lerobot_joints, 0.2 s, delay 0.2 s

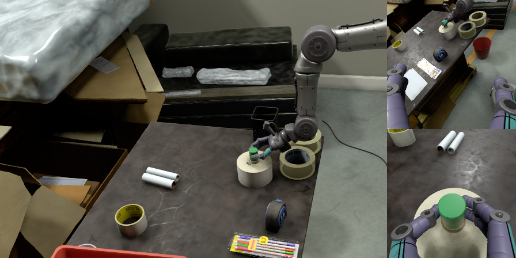R joints 91 41 14 91 -3 58 72, 390 -384 89, 75 -42 -51, -48 -88 2, 17, tips 0 -14 95, 8 14 97, -8 15 96. L joints 135 48 20 116 21 -35 -53, 314 105 295, 9 -87 -48, -93 11 -36, 83, tips 0 50 96, 8 -49 97, -8 -49 97. Torso joints 462. Camera 891 536 925, -28 -77 -57, -90 42 -14
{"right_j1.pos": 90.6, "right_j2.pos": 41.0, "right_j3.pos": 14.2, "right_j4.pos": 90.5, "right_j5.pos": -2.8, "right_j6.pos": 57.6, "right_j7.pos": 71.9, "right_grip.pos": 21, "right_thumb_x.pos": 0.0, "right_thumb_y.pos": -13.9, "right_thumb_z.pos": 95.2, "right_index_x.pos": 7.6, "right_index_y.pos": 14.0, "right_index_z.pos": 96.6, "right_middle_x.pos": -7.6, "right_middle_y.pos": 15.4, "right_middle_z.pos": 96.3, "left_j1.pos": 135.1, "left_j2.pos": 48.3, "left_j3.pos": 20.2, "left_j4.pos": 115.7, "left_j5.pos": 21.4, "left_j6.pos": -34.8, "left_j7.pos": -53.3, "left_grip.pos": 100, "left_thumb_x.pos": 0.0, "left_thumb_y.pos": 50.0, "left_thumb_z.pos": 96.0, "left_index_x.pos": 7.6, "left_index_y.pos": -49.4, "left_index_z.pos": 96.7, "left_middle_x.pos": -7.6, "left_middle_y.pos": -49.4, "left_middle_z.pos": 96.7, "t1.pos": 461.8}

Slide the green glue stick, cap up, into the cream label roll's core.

{"right_j1.pos": 89.1, "right_j2.pos": 40.6, "right_j3.pos": 14.7, "right_j4.pos": 89.2, "right_j5.pos": -2.9, "right_j6.pos": 57.6, "right_j7.pos": 72.5, "right_grip.pos": 4, "right_thumb_x.pos": 0.0, "right_thumb_y.pos": -8.4, "right_thumb_z.pos": 93.2, "right_index_x.pos": 7.6, "right_index_y.pos": 10.0, "right_index_z.pos": 95.2, "right_middle_x.pos": -7.6, "right_middle_y.pos": 10.4, "right_middle_z.pos": 94.8, "left_j1.pos": 135.1, "left_j2.pos": 48.3, "left_j3.pos": 20.2, "left_j4.pos": 115.7, "left_j5.pos": 21.4, "left_j6.pos": -34.8, "left_j7.pos": -53.3, "left_grip.pos": 100, "left_thumb_x.pos": 0.0, "left_thumb_y.pos": 50.0, "left_thumb_z.pos": 96.0, "left_index_x.pos": 7.6, "left_index_y.pos": -49.4, "left_index_z.pos": 96.7, "left_middle_x.pos": -7.6, "left_middle_y.pos": -49.4, "left_middle_z.pos": 96.7, "t1.pos": 461.9}
